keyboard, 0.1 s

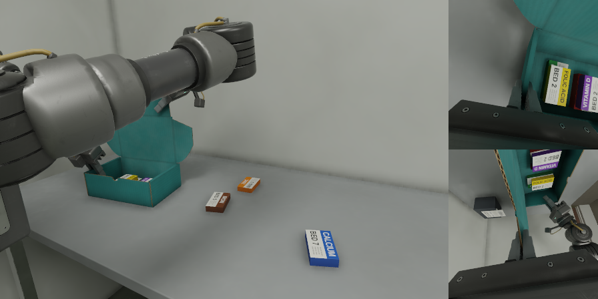R -209 141 929, -68 64 35, -38 9 -92, 2. L -425 348 908, 17 89 42, 93 0 -38, 9. Base. Camera 403, -1 29 96, 100 4 0

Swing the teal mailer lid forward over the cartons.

R> a2 s4 i6 l2 x2 L> x9
